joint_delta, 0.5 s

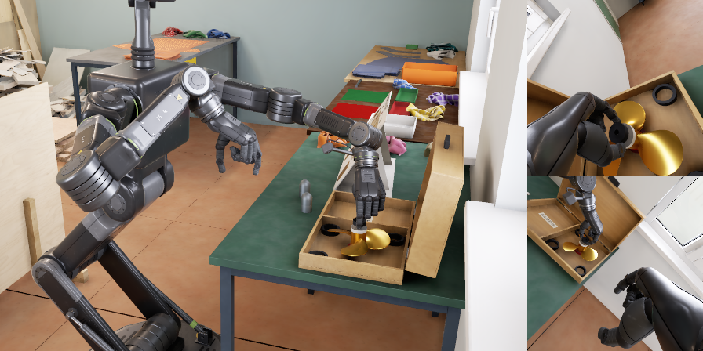R joints 71 63 -38 132 75 -96 45, 392 -238 1082, 0 0 -100, 97 23 0, 41, tips 15 8 124, 15 85 126, 6 43 74, -10 40 66, -21 39 60. L joints 85 2 -86 32 109 -59 -48, 642 -24 900, 0 1 -100, -34 94 1, 16, tips 11 -25 124, 20 -67 125, 6 -45 69, -10 -42 62, -21 -41 56. Torso joints 284. Base. Camera 875 -1418 1556, -32 88 -36, 94 34 2

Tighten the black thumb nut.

R500500500499500500500501t499499500i500500500m500500500r500500500l500500500 L500499501497500499497484t490488499i510510499m500500500r500500500l500500500 B500500500
